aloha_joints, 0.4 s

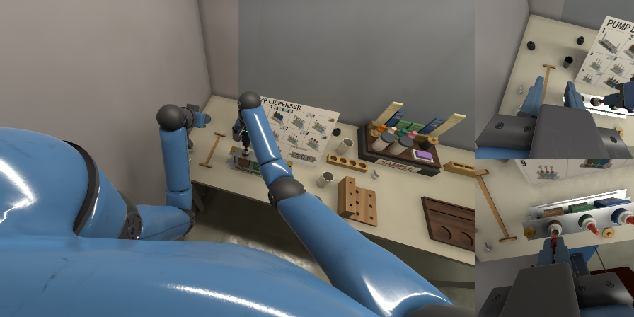R joints -36 44 63 0 -107 35, 565 131 1010, 1 0 -100, 1 -100 0, 8. L joints 17 9 133 11 -97 -9, 543 312 1123, 71 2 -71, 4 -100 0, 38. Torso joints 742. Base. Head 18 58. Camera 95 20 1653, 50 16 -85, 31 -95 0
[0.293, 0.156, 2.318, 0.185, -1.701, -0.158, 0.40, -0.622, 0.776, 1.099, 0.000, -1.867, 0.614, 0.09, 0.742, 0.000, 0.000, 0.000, 0.310, 1.017]

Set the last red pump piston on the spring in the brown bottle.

[0.293, 0.156, 2.318, 0.185, -1.701, -0.158, 0.40, -0.616, 0.788, 1.062, 0.006, -1.858, 0.618, 0.06, 0.742, 0.000, 0.000, 0.000, 0.308, 1.017]
